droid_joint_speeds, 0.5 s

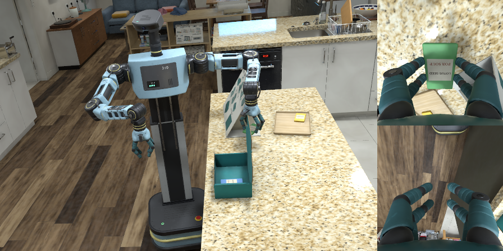R joints 66 27 -64 86 67 -102 -39, 519 -119 1044, 0 0 -100, 0 100 0, 26, tips 19 -21 131, 19 21 131, -19 21 131, -19 -21 131. L joints 68 87 -75 107 86 -83 63, 409 437 1037, 1 1 -100, -73 -69 -1, 51, tips 19 33 131, 19 -34 131, -19 -34 131, -19 34 131. Torso joints 816. Base. Camera 2061 29 1969, -88 5 -46, 10 99 -10

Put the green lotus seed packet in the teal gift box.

[0.00, 0.00, 0.00, 0.01, 0.00, 0.00, 0.00, 0.77, 0.000, 0.000, 0.000, 0.000, 0.000, 0.000, 0.000, 0.000, 0.000, 0.000, 0.000, 0.000, 0.30, -0.80, -0.21, -0.42, -0.10, -0.13, -0.60, 0.67, 0.000, 0.000, 0.000, 0.000, 0.000, 0.000, 0.000, 0.000, 0.000, 0.000, 0.000, 0.000, 0.000, 0.000, 0.000, 0.000]
